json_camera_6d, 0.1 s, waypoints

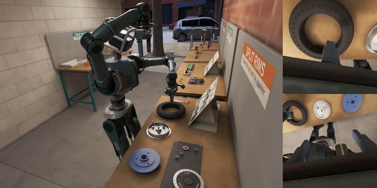R 21 -227 899, 8 91 42, -37 41 -83, 110. L 244 53 1324, 6 90 44, -59 39 -71, 0. Base. Camera 749, -8 -91 -41
{"right": {"position": [0.021, -0.227, 0.899], "rotation": [0.927, 0.090, -0.364, -0.367, 0.413, -0.833], "gripper": 0.110}, "left": {"position": [0.244, 0.053, 1.324], "rotation": [0.803, 0.221, -0.554, -0.593, 0.386, -0.707], "gripper": 0.000}, "base": [0.000, 0.000, 0.000]}

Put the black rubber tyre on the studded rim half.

{"right": {"position": [0.021, -0.227, 0.900], "rotation": [0.927, 0.090, -0.364, -0.367, 0.413, -0.833], "gripper": 0.110}, "left": {"position": [0.251, 0.050, 1.339], "rotation": [0.804, 0.226, -0.550, -0.593, 0.380, -0.710], "gripper": 0.040}, "base": [0.000, 0.000, 0.000]}
